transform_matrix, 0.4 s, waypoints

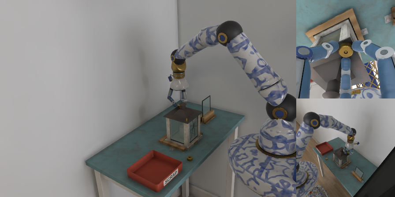R 558 -61 167, 0 1 -100, -82 -57 0, 28, tips 0 -22 146, 19 11 147, -19 11 147. Base. Camera -168 1001 773, 61 -69 -40, -77 -64 -7
matrix: 0.571 -0.821 -0.004 0.558 -0.821 -0.571 0.007 -0.061 -0.008 -0.001 -1.000 0.167; gripper: 0.028; thumb: 0.000 -0.022 0.146; index: 0.019 0.011 0.147; middle: -0.019 0.011 0.147
base: 0.000 0.000 0.000

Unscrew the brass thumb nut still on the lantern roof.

matrix: 0.571 -0.821 0.000 0.558 -0.821 -0.571 0.006 -0.061 -0.005 -0.004 -1.000 0.166; gripper: 0.006; thumb: 0.000 -0.016 0.146; index: 0.015 0.009 0.147; middle: -0.014 0.008 0.146
